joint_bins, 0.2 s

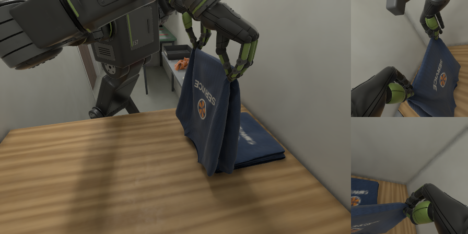R joints 101 56 -77 104 74 -76 39, 541 -234 392, 10 2 -99, 98 18 10, 0, tips 19 42 123, 23 57 127, 8 49 127, -12 47 121, -28 50 109. L joints 126 3 -92 111 83 -94 112, 379 -70 391, 12 2 -99, -99 -10 -12, 0, tips 14 -47 124, 16 -62 127, 4 -59 126, -12 -48 120, -28 -53 109. Torso joints 457. Base. Camera 603 -613 547, -37 69 -62, 87 49 2

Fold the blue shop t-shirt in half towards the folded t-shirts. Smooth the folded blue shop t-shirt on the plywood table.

126 115 128 115 128 132 122 0 128 128 128 128 128 128 128 128 128 128 128 128 128 128 128 126 135 125 128 126 127 126 0 128 128 128 128 128 128 128 128 128 128 128 128 128 128 128 128 121 127 123
